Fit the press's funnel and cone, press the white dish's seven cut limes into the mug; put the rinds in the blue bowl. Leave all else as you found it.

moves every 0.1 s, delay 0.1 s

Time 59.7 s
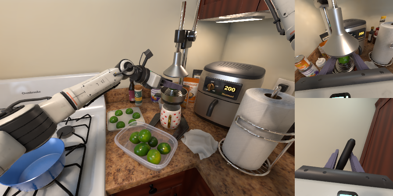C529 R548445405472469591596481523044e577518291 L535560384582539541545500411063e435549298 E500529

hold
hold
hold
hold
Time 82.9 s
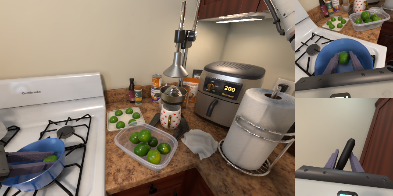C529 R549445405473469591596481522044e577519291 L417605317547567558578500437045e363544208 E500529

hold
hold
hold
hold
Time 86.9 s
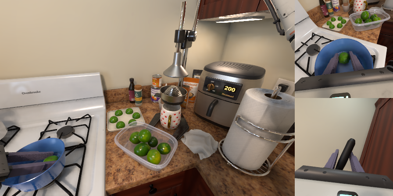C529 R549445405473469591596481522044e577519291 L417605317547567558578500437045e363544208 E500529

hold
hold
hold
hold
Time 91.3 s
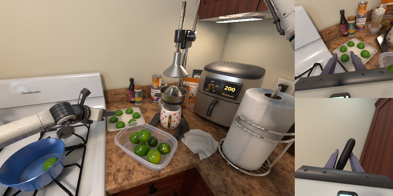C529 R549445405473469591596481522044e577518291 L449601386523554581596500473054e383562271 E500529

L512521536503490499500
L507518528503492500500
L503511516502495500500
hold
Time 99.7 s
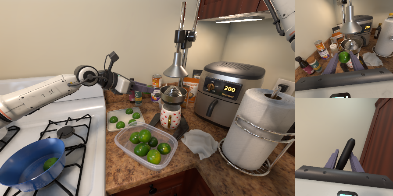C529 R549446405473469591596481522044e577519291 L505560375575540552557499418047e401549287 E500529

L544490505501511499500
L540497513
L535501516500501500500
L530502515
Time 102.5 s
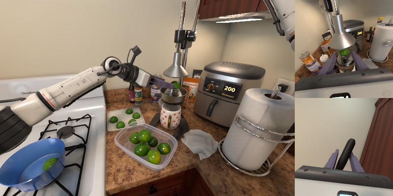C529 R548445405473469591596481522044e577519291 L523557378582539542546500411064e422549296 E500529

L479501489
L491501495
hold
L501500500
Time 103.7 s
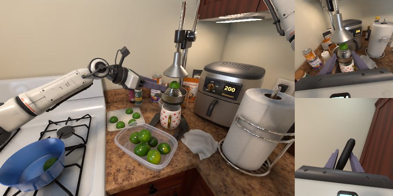C529 R549445405473469591596481522044e577519291 L516557374582539542545500411064e412551292 E500529

hold
hold
hold
hold
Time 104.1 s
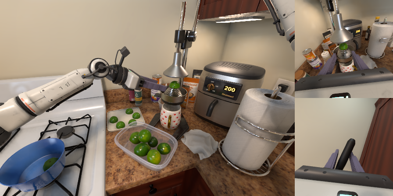C529 R548445405473469591596481522044e577519291 L516557374582539542545500411064e412551292 E500529

hold
hold
hold
hold
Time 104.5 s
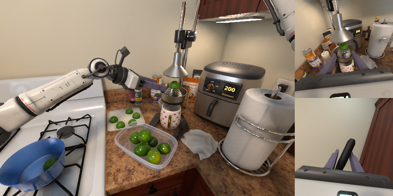C529 R548446405473469591596481522044e577519291 L516557374582539542545500411064e412551292 E500529

hold
hold
hold
hold
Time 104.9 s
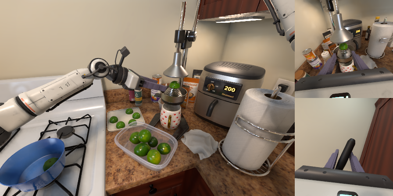C529 R549446405473469591596481522044e577519291 L516557374582539542545500411064e412551292 E500529

hold
hold
hold
hold
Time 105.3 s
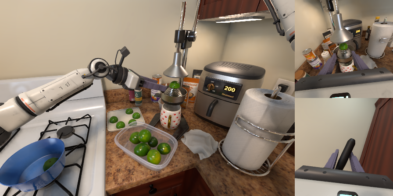C529 R549446405473469591596481522044e577519291 L516557374582539542545500411064e412551292 E500529

hold
hold
hold
hold
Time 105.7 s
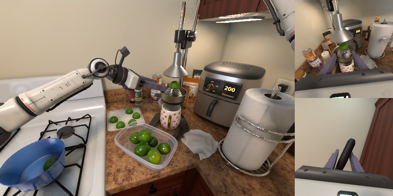C529 R549446405473469591596481522044e577519291 L516557374582539542545500411064e412551292 E500529

hold
hold
hold
hold
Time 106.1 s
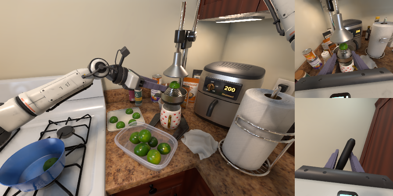C529 R549446405473469591596481522044e577519291 L516557374582539542545500411064e412551292 E500529

hold
hold
hold
hold
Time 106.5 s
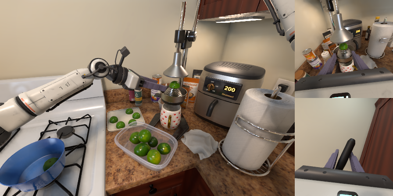C529 R549446405473469591596481522044e577519291 L516557374582539542545500411064e412551292 E500529

R491499488500500496500
R481499476500500491500
R473500465500500488500
R468503458501500485500
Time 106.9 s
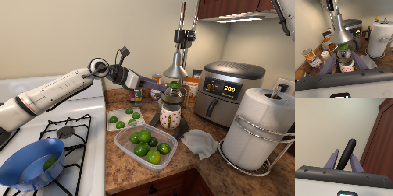C529 R542445396470473591593471522045e582521290 L516557374582539541545500411064e412551292 E500529

R466509456501499483500
R466514457501499483500
R467519459501499482500
R468523461502498482500
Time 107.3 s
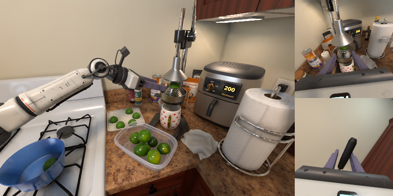C529 R531449380465478591585451521045e588524289 L516557374582539541545500411064e412551293 E500529

R470527464502498481500
R472530466503498481500
R474533469503498481500
R476535473503498481500
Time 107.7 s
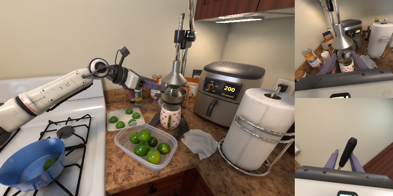C529 R520460363459484590568430519045e595526287 L516557374582539541545500411064e412551293 E500529

R478536476503498481500
R480538478504498482500
R482540480504497482500
R485540483504497481500
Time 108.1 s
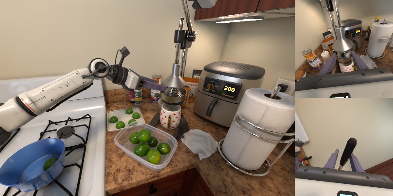C529 R513475352453489588547413515045e600529285 L516557374582539541545500411064e412551293 E500529

R487541486504498481500
R489542488505498482500e513507492
R491543490505497482500
R494542492505497482500
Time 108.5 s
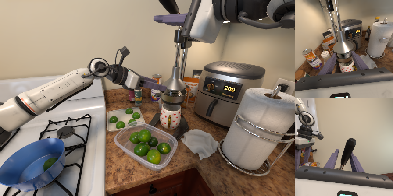C529 R509491346449495586522403508045e606533282 L516557374582539542545500411064e412551293 E500529

R496542494505497483500
R497540496505497484500
R499534498504497487500
R498539498502497488500
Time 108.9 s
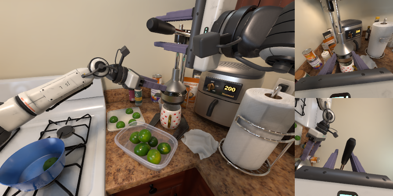C529 R508505343445499584499400498047e612537278 L516557374582539542545500411064e412551293 E500529

R500538500502497488500
R500537501503497487500
R501535502503497488507
R501535503502498489500
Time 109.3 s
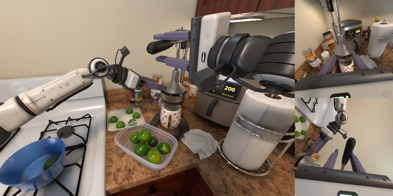C529 R508515344442502581483402490050e616541275 L516557374582539542545500411064e412551293 E500529

R501531502e507503494
R500531502497499495490e504504496
R500531502497499495492
hold
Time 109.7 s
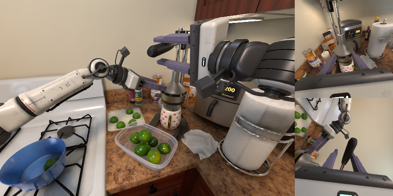C529 R509516344442502581480403488053e617541275 L516557374582539542545500411064e412551293 E500529

hold
hold
hold
hold
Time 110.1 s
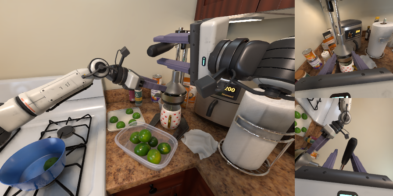C529 R509515344442502581480403488052e617540275 L516557374582539542545500411064e412551293 E500529

hold
hold
hold
hold
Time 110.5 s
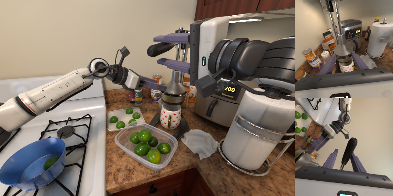C529 R509515344442502581480403488052e617540275 L516557374582539542545500411064e412551293 E500529

hold
hold
hold
R499521500495500501500
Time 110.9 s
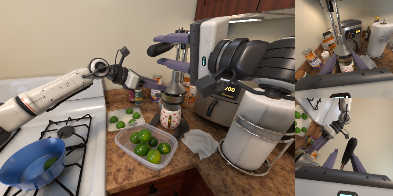C529 R509515344442502581480403488052e617540275 L516557374582539542545500411064e412551293 E500529

R498511499492501506500
R497495499492502509500
R497479500493503513500
R498464502494503515500
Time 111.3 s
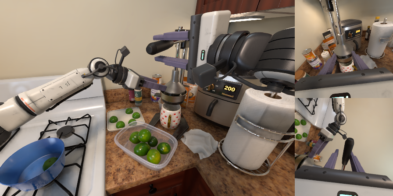C529 R507513343444503582492400498045e614540276 L516557374582539542545500411064e412551293 E500529

R500459505494503516500e487485509
R502459508494503517500e487485508
R504460510494503517500
R505461513493503517500
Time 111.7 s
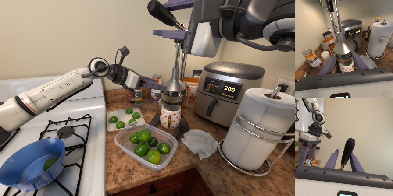C529 R508495345447497585517402507045e609535280 L516557374582539542545500411064e412551293 E500529

R507461515494502518500
R509463517495502518500
R511463519495502518500
R513464522495502518500
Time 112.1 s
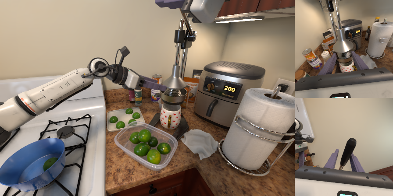C529 R511478351452492587542410515045e603531284 L516557374582539542545500411064e412551293 E500529

R514465524495502518500
R516466526495502518500
R518467529496501518500
R521469532497501519500
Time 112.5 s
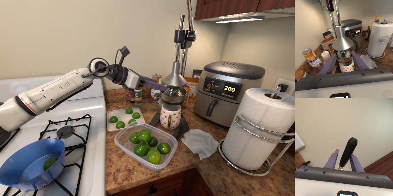C529 R518463362457487589564426520045e597527286 L516557374582539542545500411064e412551292 E500529

R523471534497501519500
R525474537498501519500
R527477540498501519500
R528481542498501518500
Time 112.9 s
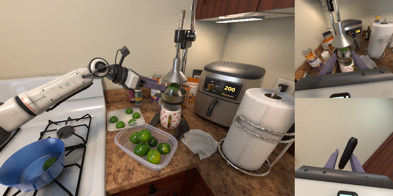C529 R528451377463480590582447522045e590525289 L516557374582539542545500411064e412551292 E500529

R529485542499501517500 L502501501
R529489542500500517500 L512502507
R529493541500500516500 L524504513
R525498535500501513500 L533506517
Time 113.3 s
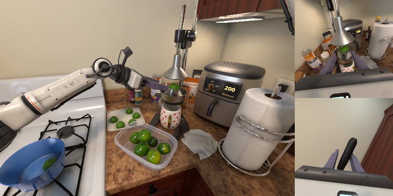C529 R541446396468473591592470523045e583522291 L519558376582539541545500411064e414551293 E500529

R519500525501501510500 L535506518
R510499513501501506500 L530505515
L522504511
L511502506
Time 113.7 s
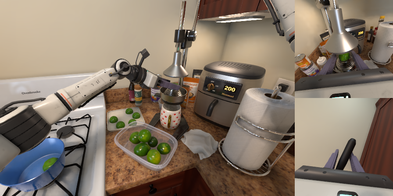C529 R548445405472469591596481523044e577519291 L533560383582540541545500411064e432550297 E500529

R501500501500500501500
R500500501
hold
L500500500
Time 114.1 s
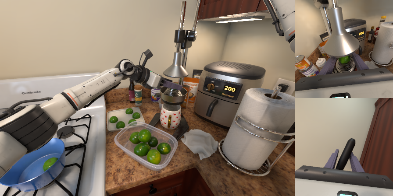C529 R548445405473469591596482522044e577519291 L535560384582539541545500411064e436550298 E500529

hold
L500500500500500500497
hold
hold
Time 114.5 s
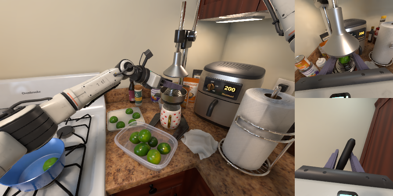C529 R548445405473469591596482522044e577519291 L535560384582539541545500411064e436550298 E500529

hold
L500500500500500500497
hold
L500501500500500500497
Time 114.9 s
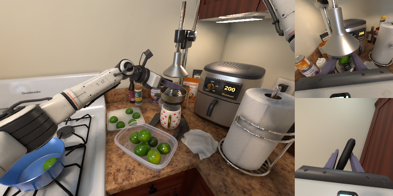C529 R548445405473469591596482522044e577519291 L535560384582539541545500411058e436550298 E500529

hold
L500500500500500500497
hold
L500500500500500500497
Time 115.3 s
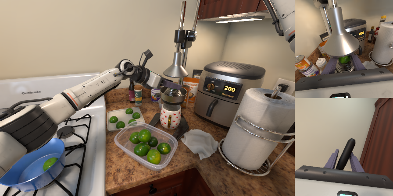C529 R548445405473469591596482522044e577519291 L535560384582539541545500411052e436550298 E500529

hold
L500500500500500500497
hold
L494496497
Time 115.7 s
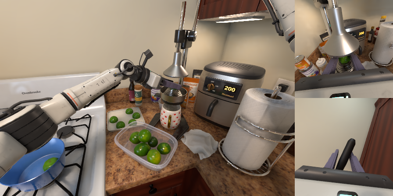C529 R548445405473469591596482522044e577519291 L535560384582539541545500411048e436550298 E500529

L484489492
L471486486
L460491480
L453497476498499502500
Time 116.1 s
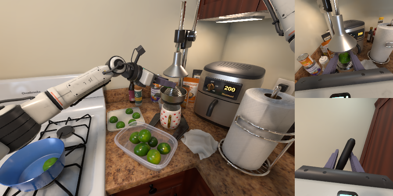C529 R548445405473469591596482523044e577519291 L526556380582539542545500411048e427549297 E500529

L451503474495497505500
L451507473493496508500
L451510473492495510500e460483479
L451513473491495511500
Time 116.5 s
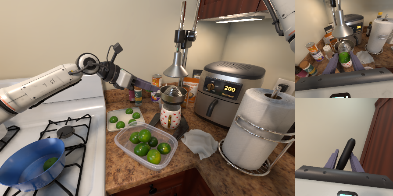C529 R548445405473469591596482523044e577519291 L504558369576549543551498414048e405547289 E500529

L452514473491495511500
L452515472491495510500
L452515472492495510500
L452515471492496509500
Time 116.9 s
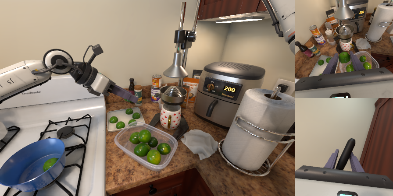C529 R548446405473469591596482523044e577519291 L483564357563565542558496419048e390542279 E500529

L452514471492496509500
L452513471492496509500
L452513471493496508500
L452512470493496508500
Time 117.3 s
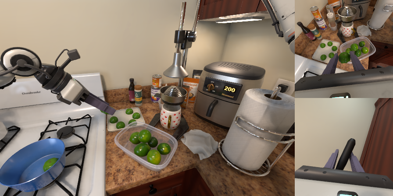C529 R548446405473469591596482523044e577519291 L462570344551577538564495423048e379541268 E500529

L452511470493496508500
L452510470493496508500
L452509470493496507500
L452508470493496507500
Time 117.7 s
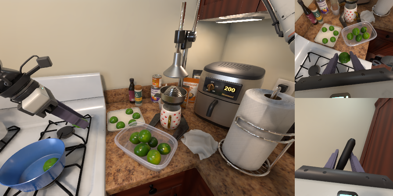C529 R548446405473469591596482523044e577519291 L438576329539586533570496429048e369542251 E500529

L452507471493496508500
L452507471493496508500
L451508470493496508500
L457515474493496508500
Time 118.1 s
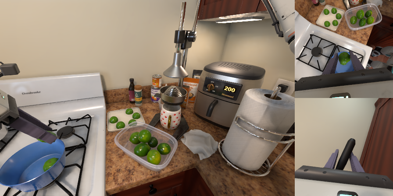C529 R548446405473469591596482523044e577519291 L420578318528592528575497433048e365543241 E500529

L467527480494496508500
L480537489495497507500
L493542497
L500540501
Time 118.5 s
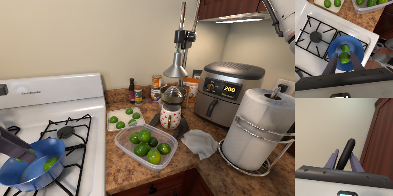C529 R548446405473469591596482523044e577519291 L407591311517596522578500437048e363545232 E500529

L501532502
L501520501
L501509500
hold
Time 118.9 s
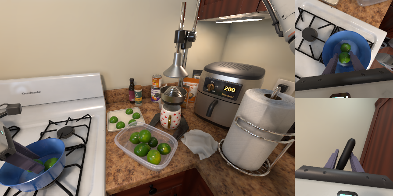C529 R548446405473469591596482522044e577519291 L408604311517596521578500437048e363547230 E500529

hold
hold
L500500501500499500507
hold
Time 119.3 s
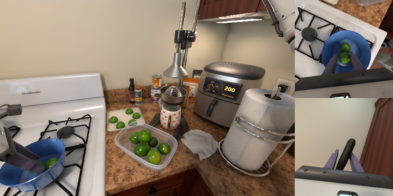C529 R548446405473469591596482522044e577519291 L408604311517596521578500437048e363547230 E500529

hold
hold
hold
hold
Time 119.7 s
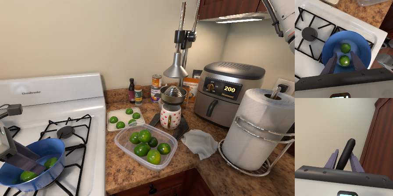C529 R548446405473469591596482522044e577519291 L408604312517596521578500438055e363547230 E500529

L499491499
L498476498
L500464501501499500500
L504458508503497499500
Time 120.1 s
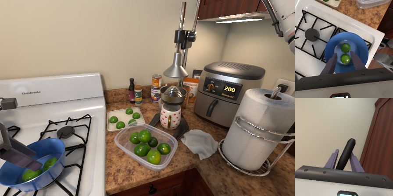C529 R548446405473469591596482522044e577519291 L407597311517596522579500438055e363546230 E500529

L513466520505495498500
Re500500499 L524484534507493498500e506492528
L530497543507492498500
L532502546507493498500
